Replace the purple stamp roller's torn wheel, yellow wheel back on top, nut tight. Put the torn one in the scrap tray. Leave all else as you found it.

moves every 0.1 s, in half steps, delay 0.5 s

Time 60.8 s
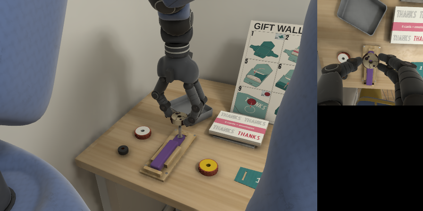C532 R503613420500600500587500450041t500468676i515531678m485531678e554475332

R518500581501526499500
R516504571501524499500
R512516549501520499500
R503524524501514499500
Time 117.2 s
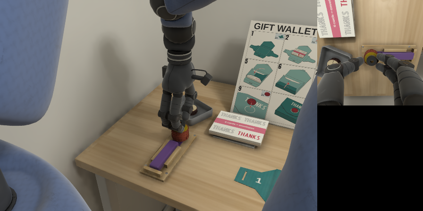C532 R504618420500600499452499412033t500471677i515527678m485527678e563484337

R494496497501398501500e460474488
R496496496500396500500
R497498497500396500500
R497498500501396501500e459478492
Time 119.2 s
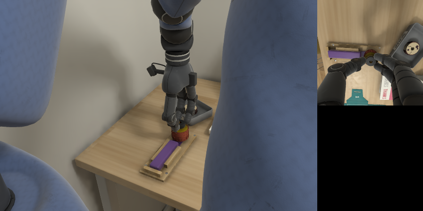C532 R503618418500600500550500587020t500478677i515519678m485522678e530464328

R496498502500550500500e553522513
R496498502500570500500e576532518
R497498500500582500500t500509497i500493498m500493498
R496498502500590500500t500511496i500492497m500491497
R494498503499596499500
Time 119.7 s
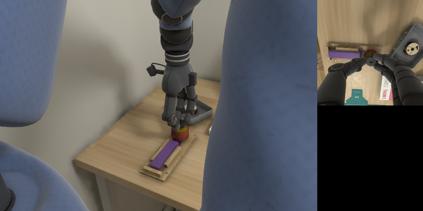C532 R503618418500600500551500586018t500480676i515519678m485521678e530464328

R496498502499600499500
R497498503500602500500e539528517
R497498503500604500500
R497498503499604499500
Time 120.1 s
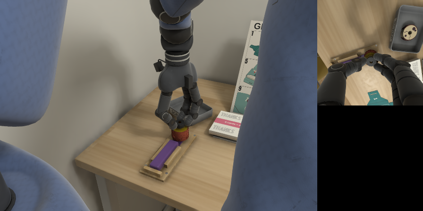C532 R503618418500600500584500554018t500480676i515518678m485521678e542469330

R499500504499604499500e536534517
R500500503500602500500
R500498503500604500500
R501500501499604499500e533532517
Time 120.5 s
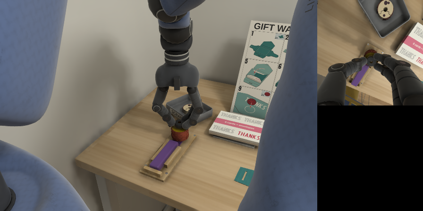C532 R503618419500600500599500483017t500480676i515518678m485521678e551474333

R500500500499602499500
R499498499500602497500
R500498500500602497500e529532513
R500500500500600500500
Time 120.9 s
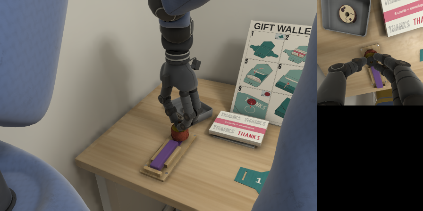C532 R503618420499600500559500419017t500480676i515518678m485521678e560481336

R500500497500598500500e527530511
R500500497499598499500
R499500499499594499500
R499498499500588500500e520530510
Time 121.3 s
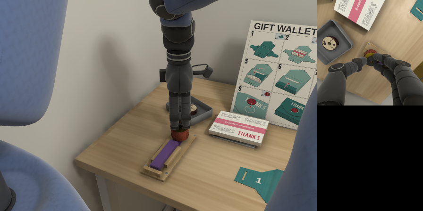C532 R504618420500600500487500401017t500480676i515518678m485521678e567488338

R499498499500588500500e509512502
R497500497499592499500e507510504
R497500497499596499500
R497500497500598500500e520530510
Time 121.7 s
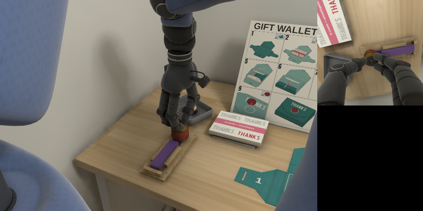C532 R505618419500600500423500436017t500480676i515518678m485521678e573494341

R497500497501598499500
R496500496499598499500
R494498497499600499500e515530513
R496500499499594499500e507514507
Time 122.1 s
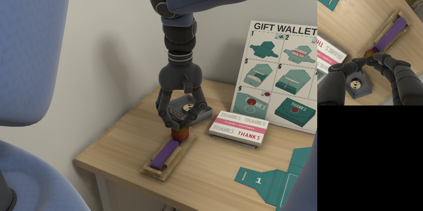C532 R505618419500600500400500497017t500480676i515518678m485521678e576498342

R494498497500580500500e500504503
R496498499500558500500t500507497i500495498m500494498
R497500500500528500500t500502500i500499500m500498500
R497500500500504500500t500499500i500501500m500501500
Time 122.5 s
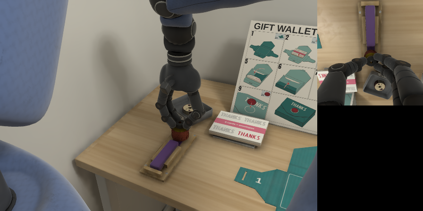C532 R504618418500600500424500565017t500480676i515518678m485521678e580504344

R497498500500492500500t500498500i500503500m500503500
R497500500500482500500t500497500i500504500m500504500
R497500500500460500500t500494500i500506500m500506500e491488498
R499498501500438500500t500494500i500506500m500506500
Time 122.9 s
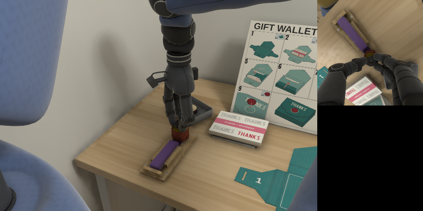C532 R504618418500600500472500596017t500480676i515518678m485521678e581506344

R499496501501418499500m500503500
R500498503501406499500m500500501e484476491
R500498503500402500500m500499500
R499496501500400500500e483472489
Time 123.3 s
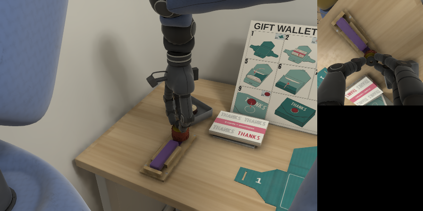C532 R504618418499600500470500595022t500478676i515521678m485523678e581506344

R499498501500400500500
R497498503500400500500e478472491
R497498503500402500500
R497496503500402500500e477472490
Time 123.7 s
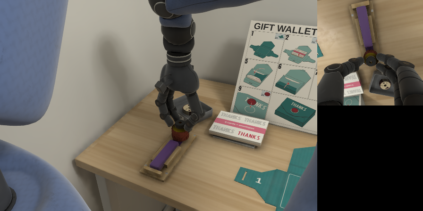C532 R504618418500600500423500564033t500472677i515526678m485528678e578501343

R496498502501402501500
R497498503501400501500e474472490
R496498502500400500500
R496498502500400500500
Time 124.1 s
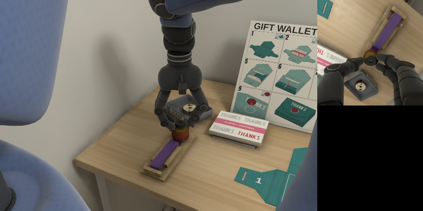C532 R504618419500600500400500495033t500472677i515527678m485527678e573495341

R494498500500400500500e470474491
R496498502501398501500
R494496500501398501500e464470489
R496496499500398500500
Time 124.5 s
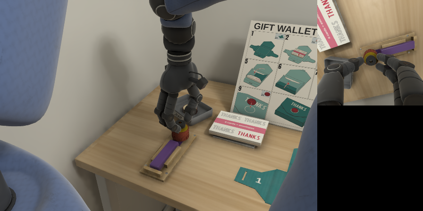C532 R504618419500600500430500429033t500472677i515527678m485527678e568488338

R494498497500396500500
R496500499501396501500e463476490
R496498499501396501500
R497496497500396500500
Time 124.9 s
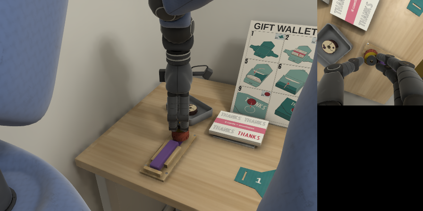C532 R504618420500600500497500400033t500472677i515527678m485527678e561482336

R496496496500396500500
R497498497501396501500e458476489
R497498497501396501500
R497496497500396500500
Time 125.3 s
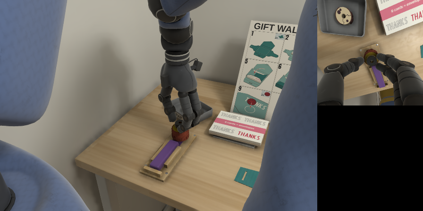C532 R503618420500600500568500426033t500472677i515527678m485527678e552476334

R498498496500396500500
R500498497500404500500t500505500i500496500m500496500e476490494
R500498497500418500500e499500499
R500498497500438500500t500505500i500496500m500496500
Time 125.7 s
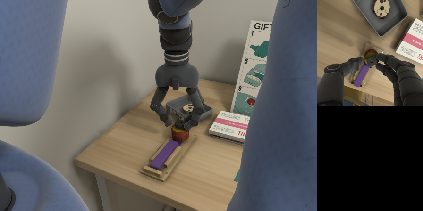C532 R503618419500600500600500495033t500472677i515527678m485527678e543470331

R500498497500462500500t500505500i500496500m500496500
R497498497500478500500t500505500i500496500m500496500
R496498499500488500500i500496500m500496500
R497498500500494500500t500501500i500499500m500499500
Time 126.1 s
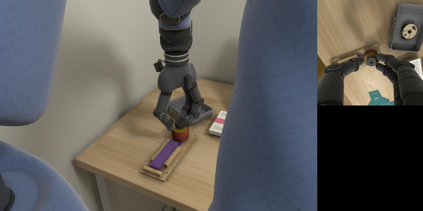C532 R503618418500600500576500565032t500472677i515526678m485527678e534466329

Rt500504498i500498499m500496499
Rt500508496i500495498m500493497
Rt500510496i500494498m500492497
Rt500510496i500493498m500491497
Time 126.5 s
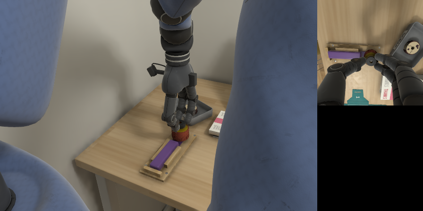C532 R503618418500600500550500586021t500479677i515521678m485522678e533465328

R499498499500506500500t500514495i500490497m500489496
R497498500500522500500t500519492i500486495m500484494
R497498500500540500500t500520492
R496498502500558500500m500484494
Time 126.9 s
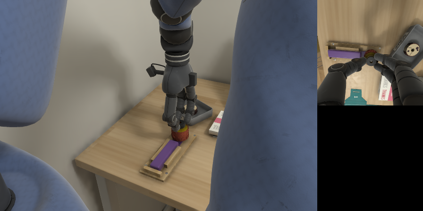C532 R503618418500600500548500588018t500480676i515520677m485521678e533465328

R496498502500576500500t500520491i500485495m500482494
R494498503500590500500t500523489i500483493m500480492e539520514
R497498503500600500500t500527487i500480492m500477491
R496498504499604499500
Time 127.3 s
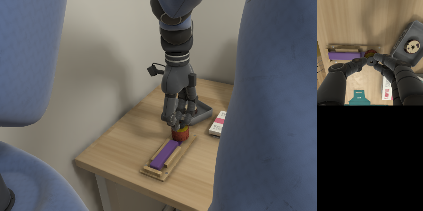C532 R503618418500600500557500582016t500481676i515519677m485521677e534466329

R497498503499602499500e540528515
R497498503500602500500
R497498503500602500500e540530515
R499500501500602500500
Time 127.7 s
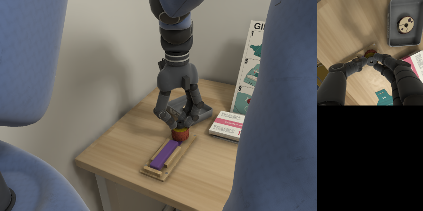C532 R503618419500600500593500536016t500481676i515518677m485520677e541469330

R500498503499604499500
R500498503499604499500e536532517
R499500501499600499500
R500498500500586500500
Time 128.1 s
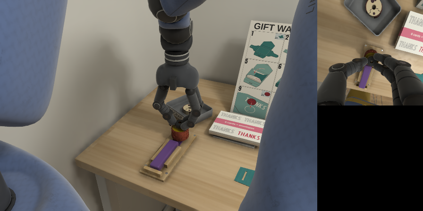C532 R503618419500600500592500462015t500482676i515519677m485520677e551474333

R500498500500572500500e524522509
R499500499501558499500
R496498499500548497500
R497498500499546499500
